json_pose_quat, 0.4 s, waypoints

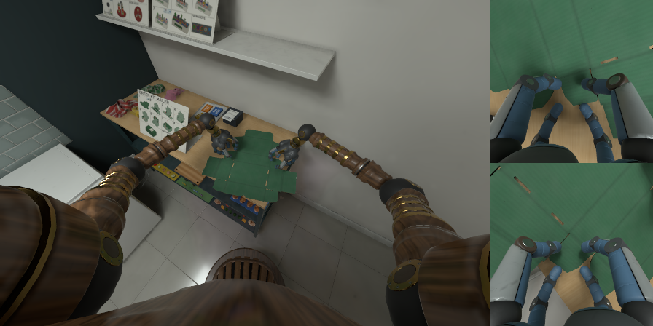R 714 -147 30, 4 34 -94, 99 -14 -1, 60, tips 0 -40 179, 39 0 179, 0 39 179, -40 -2 179. L 772 165 30, 11 -31 -94, -95 -30 -1, 60, tips 0 40 179, 39 0 179, 0 -40 179, -40 -1 179. Base. Head 5 55. Camera 109 6 858, 57 5 -82, 9 -100 0
{"right": {"position": [0.714, -0.147, 0.030], "rotation": [0.115, -0.744, -0.646, -0.127], "gripper": 0.060, "thumb": [0.000, -0.040, 0.179], "index": [0.039, 0.000, 0.179], "middle": [0.000, 0.039, 0.179], "ring": [-0.040, -0.002, 0.179]}, "left": {"position": [0.772, 0.165, 0.030], "rotation": [0.095, 0.794, -0.585, 0.137], "gripper": 0.060, "thumb": [0.000, 0.040, 0.179], "index": [0.039, 0.000, 0.179], "middle": [0.000, -0.040, 0.179], "ring": [-0.040, -0.001, 0.179]}, "base": [0.000, 0.000, 0.000], "head": [0.086, 0.959]}

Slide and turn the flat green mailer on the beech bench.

{"right": {"position": [0.732, -0.144, 0.028], "rotation": [0.123, -0.701, -0.691, -0.127], "index": [0.040, 0.000, 0.179], "middle": [0.000, 0.040, 0.179], "ring": [-0.041, 0.003, 0.180]}, "left": {"position": [0.747, 0.173, 0.030], "rotation": [0.094, 0.829, -0.532, 0.144], "index": [0.040, 0.000, 0.179], "ring": [-0.037, 0.006, 0.179]}, "head": [0.081, 0.961]}
